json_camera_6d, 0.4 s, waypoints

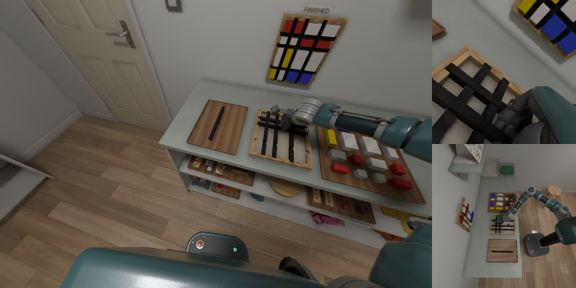R 323 -78 692, 2 57 82, 27 -79 55, 11, tips 15 34 124, 23 60 125, 7 60 126, -10 42 56, -22 42 51. Base. Camera 553, 0 -58 -81
{"arm": {"position": [0.323, -0.078, 0.692], "rotation": [-0.962, -0.213, 0.170, 0.272, -0.792, 0.546], "gripper": 0.011, "thumb": [0.015, 0.034, 0.124], "index": [0.023, 0.060, 0.125], "middle": [0.007, 0.060, 0.126], "ring": [-0.010, 0.042, 0.056], "little": [-0.022, 0.042, 0.051]}, "base": [0.000, 0.000, 0.000]}

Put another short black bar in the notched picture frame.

{"arm": {"position": [0.323, -0.075, 0.695], "rotation": [-0.961, -0.224, 0.163, 0.277, -0.790, 0.547], "gripper": 0.000, "thumb": [0.016, 0.047, 0.119], "index": [0.022, 0.054, 0.123], "middle": [0.006, 0.052, 0.122], "ring": [-0.010, 0.042, 0.056], "little": [-0.021, 0.041, 0.051]}, "base": [0.000, -0.001, 0.000]}
